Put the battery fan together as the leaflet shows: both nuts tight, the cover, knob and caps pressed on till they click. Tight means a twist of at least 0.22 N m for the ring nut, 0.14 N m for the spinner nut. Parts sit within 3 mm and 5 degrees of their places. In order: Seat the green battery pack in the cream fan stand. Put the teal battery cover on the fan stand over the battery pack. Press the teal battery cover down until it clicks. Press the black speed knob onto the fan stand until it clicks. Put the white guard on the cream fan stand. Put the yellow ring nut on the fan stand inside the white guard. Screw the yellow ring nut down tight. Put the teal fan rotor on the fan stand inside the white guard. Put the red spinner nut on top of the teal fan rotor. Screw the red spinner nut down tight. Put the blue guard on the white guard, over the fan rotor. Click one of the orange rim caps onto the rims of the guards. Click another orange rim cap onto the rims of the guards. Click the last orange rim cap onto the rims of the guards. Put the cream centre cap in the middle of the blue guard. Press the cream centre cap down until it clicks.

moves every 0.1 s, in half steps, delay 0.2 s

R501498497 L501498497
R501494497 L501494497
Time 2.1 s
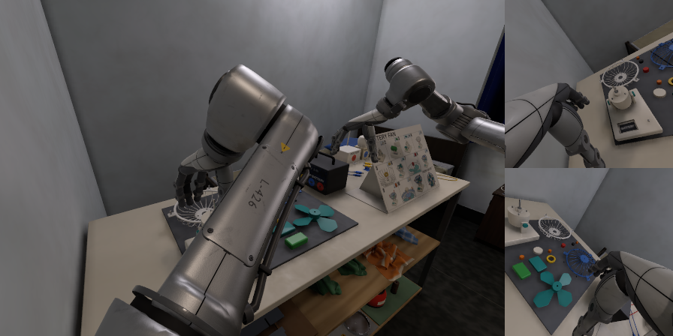C523 R577563415500600500425500566103t509490633i525612635m507613635r489613631e670544433 L479563342500600500575500434103t509510633i525388635m507387635r489387631e483548244

R501484497e496488501 L501484497e499488504
R501472497e498476501 L502472499e501474504
R501460497e498464501 L501458497e501462504
R501450497e496456501 L503450497e499456504
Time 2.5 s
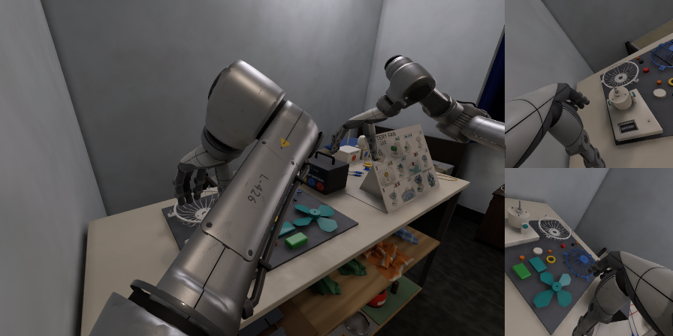C523 R577561415500600500425500566103t509490633i525612635m507613635r489613631e669543433 L479561342500600500575500434103t509510633i525388635m507387635r489387631e483547244

R501450497e494458500 L501450497e500458506
R502452499e496460501 L501452497e499458504
R502456499e498460501 L502456499e499460504
R501462497e498466501 L502464499e501466504
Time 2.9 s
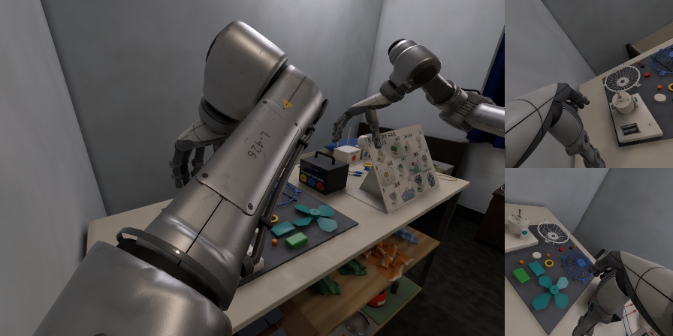C523 R577551415500600500425500566103t509490633i525612635m507613635r489613631e669534433 L479551342500600500575500434103t509510633i525388635m507387635r489387631e483538244

R501460497e496464501 L501460497e501462504
R501454497e496458501 L501452497e501456502
R501450497e496456501 L501450497e499456504
R501456497e496460501 L501456497e499460504
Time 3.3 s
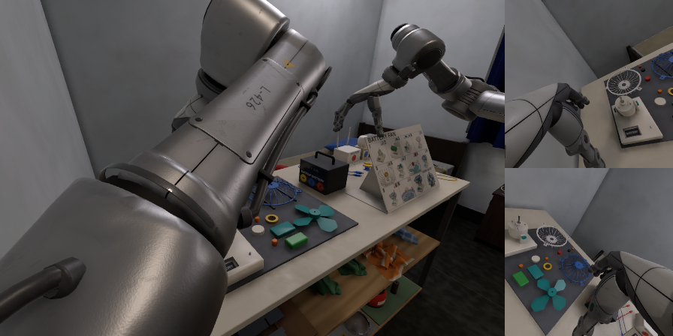C523 R577542415500600500425500566103t509490633i525612635m507613635r489613631e669525433 L479542342500600500575500434103t509510633i525388635m507387635r489387631e483529244

R502462499e498464501 L501462497e501464502
R502458499e498462501 L502460499e501460502
R501456497e498458501 L502456499e501458504
R501462497e498460501 L501460497e501462502
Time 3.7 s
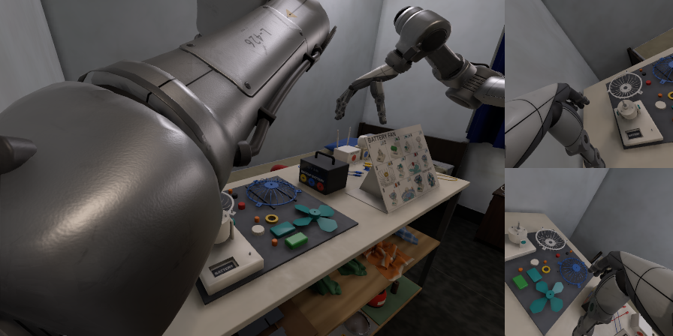C523 R577533415500600500425500566103t509490633i525612635m507613635r489613631e669516433 L479533342500600500575500434103t509510633i525388635m507387635r489387631e483520244

R501474497e500472500 L501474497e500472500
R501486497e498490501 L501488497e500488500
hold
hold
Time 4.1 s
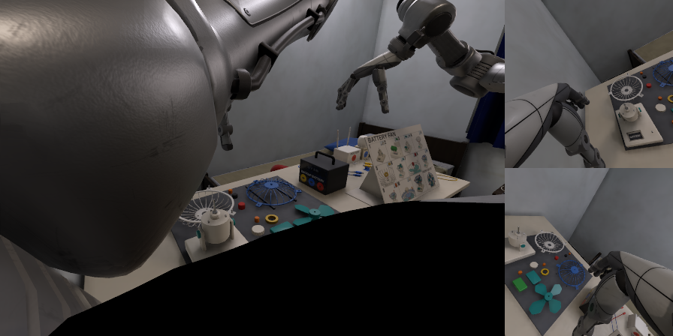C523 R577527415500600500425500566103t509490633i525612635m507613635r489613631e670507433 L479526342500600500575500434103t509510633i525388635m507387635r489387631e483512244

hold
hold
hold
L499500498
L493508498503498503500
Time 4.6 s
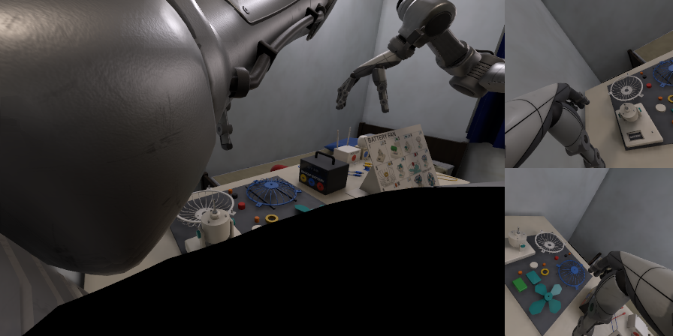C523 R577526415500600500425500566103t509490633i525612635m507613635r489613631e670507433 L479526342500600500575500434103t509510633i525388635m507387635r489387631e483511244

L485518499505496507500
L476530498506496511500
L470540498509496514500e505544483
L463550496511496519500e508556480
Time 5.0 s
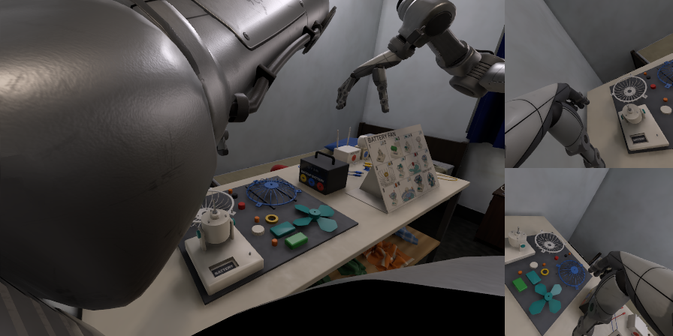C523 R577526415500600500425500566103t509490633i525612635m507613635r489613631e670507433 L476529342497600502576504435103t509510633i525388635m507387635r489387631e483513243

L461558492512496523500e511558471
L464564487512498528500e515564465
L470568481511500530500e520570459
L479570478511502532500
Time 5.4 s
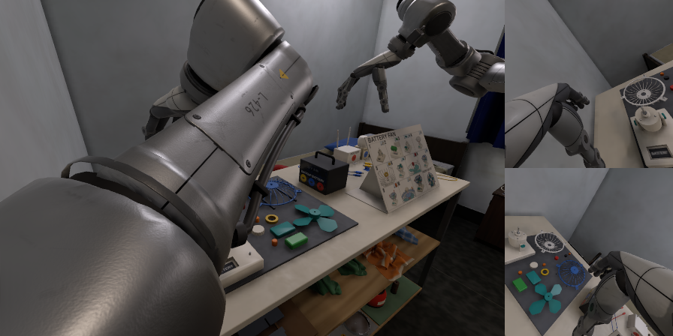C523 R577526415500600500425500566103t509490633i525612635m507613635r489613631e670507433 L467540342482598510576520438103t509510633i525388635m507387635r489387631e485523237

L486570473512504534500
L491562469516502535500
L492552467520498533500e535554448
L496546465524496532500e534542446
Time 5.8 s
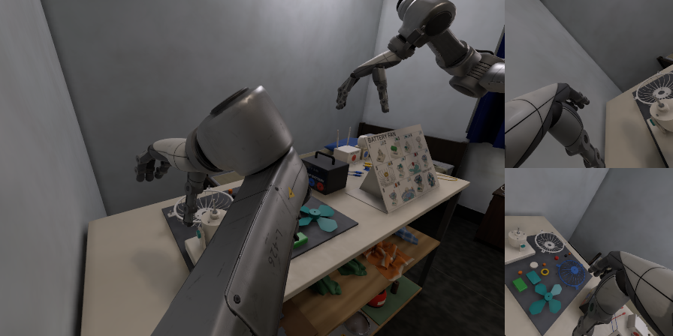C523 R577526415500600500425500566103t509490633i525612635m507613635r489613631e670507433 L461556337457588520566546440103t509510633i525388635m507387635r489387631e492541224

L510546467523500530500e535538448
L527550467520508527500e536534447
L543552470517514524500e537530449
L556556472512518521500e536526451
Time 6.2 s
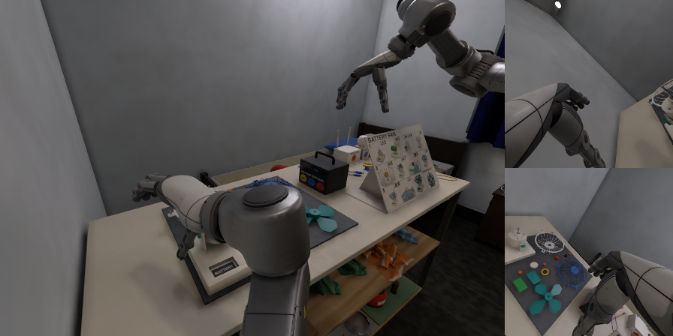C523 R577526415500600500425500566103t509490633i525612635m507613635r489613631e670507433 L463565330439572533553568449103t509510633i525388635m507387635r489387631e500549212

L565558473508520516500e533520456
L569560474505522513500e532516459
L568558476501522510500e528512465
L564554477499520509500e524508471
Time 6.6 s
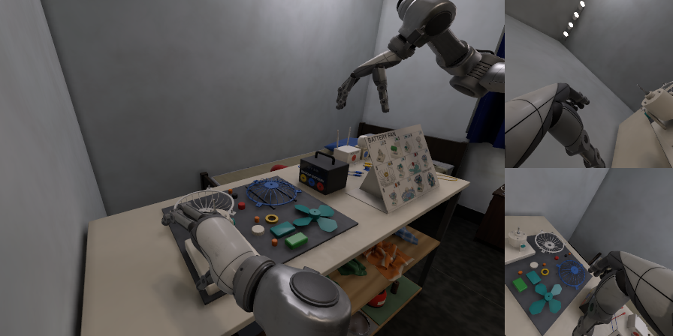C523 R577526415500600500425500566103t509490633i525612635m507613635r489613631e669507433 L476577325436561546536577447103t509510633i525388635m507387635r489387631e507553202

L558546479498518505500
L547536483499516503500
L534526488498512501500
L519512493
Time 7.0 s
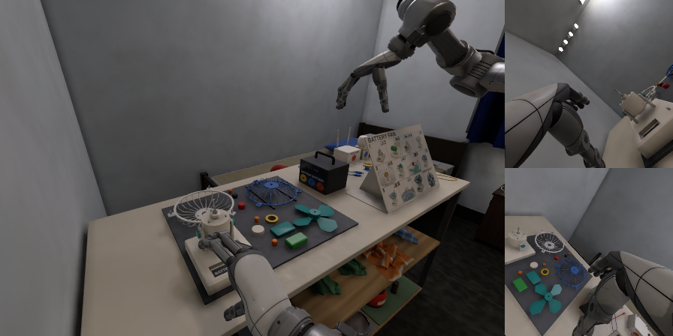C523 R577526415500600500425500566103t509490633i525612635m507613635r489613631e669507433 L488587321439558554524578443103t509510633i525388635m507387635r489387631e512555196

L508502497
hold
hold
hold
hold
